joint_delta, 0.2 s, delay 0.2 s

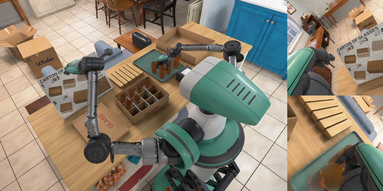R joints 117 62 -121 91 97 -41 5, 588 -303 92, -1 -1 -100, 92 38 -1, 33, tips 15 13 124, 15 79 125, 7 44 72, -10 40 64, -21 39 58. L joints 99 51 -37 98 55 -107 35, 526 307 455, 27 4 -96, -95 -17 -27, 96, tips 15 12 123, 21 -106 124, 4 -106 125, -13 -107 122, -28 -104 102. Torso joints 256. Base. Camera -150 498 1029, 51 -41 -75, -67 -74 -5

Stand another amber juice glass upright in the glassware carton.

R539508534504516432496484t501516498i501485498m500500495r500500496l501500497 L500501500501500500500500t500500500 B500500500
